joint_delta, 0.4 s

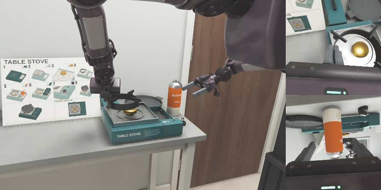R joints 36 23 -37 54 -72 17 -1, 523 -27 119, 0 93 -38, -100 0 0, 96. L joints 65 97 -106 113 -10 -6 -102, 443 410 146, 62 -18 -76, -28 -96 -1, 3. Torso joints 820. Base. Camera -448 586 476, 89 -33 -33, -34 -94 4

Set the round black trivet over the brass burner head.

R498501501503501499501500 L483447492507525447521497 B500500500
